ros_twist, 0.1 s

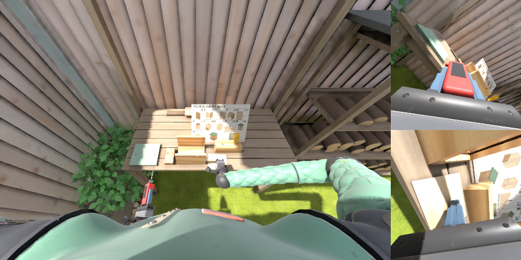R 529 -157 778, 82 0 -57, 57 0 82, 0. L 307 268 838, 100 1 1, 0 -71 71, 42. Base. Head 0 52. Camera 131 1 1644, 61 0 -79, 0 -100 0

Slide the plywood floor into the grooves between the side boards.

right_twist: {linear: {x: -0.018, y: 0.001, z: -0.001}, angular: {x: 0.00, y: 0.00, z: 0.00}}
right_gripper: {position: 0.000}
left_twist: {linear: {x: 0.000, y: 0.000, z: 0.000}, angular: {x: 0.00, y: 0.00, z: 0.00}}
left_gripper: {position: 0.032}
cmd_vel: {linear: {x: 0.000, y: 0.000}, angular: {z: 0.00}}
head: {pan: 0.00, tilt: 0.00}
